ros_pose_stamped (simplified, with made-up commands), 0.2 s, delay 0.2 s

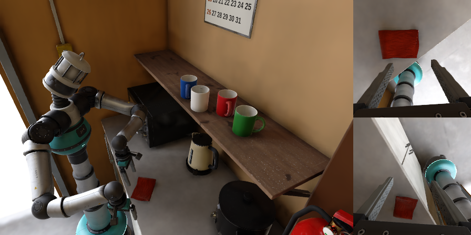R 419 -244 146, -2 16 -99, -98 -20 -1, 80. L 352 -45 159, 13 2 -99, 15 -99 0, 80. Camera 790 -709 1055, -23 79 -57, 96 29 0
right_pose: {position: {x: 0.4190, y: -0.2443, z: 0.1461}, orientation: {x: -0.773, y: 0.630, z: 0.059, w: 0.054}}
right_gripper: {position: 0.0799}
left_pose: {position: {x: 0.3518, y: -0.0451, z: 0.1587}, orientation: {x: -0.995, y: -0.077, z: -0.067, w: 0.007}}
left_gripper: {position: 0.0800}

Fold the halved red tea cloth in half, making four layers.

right_pose: {position: {x: 0.4169, y: -0.2440, z: 0.1540}, orientation: {x: -0.773, y: 0.629, z: 0.062, w: 0.053}}
left_pose: {position: {x: 0.3509, y: -0.0436, z: 0.1673}, orientation: {x: -0.995, y: -0.076, z: -0.068, w: 0.004}}
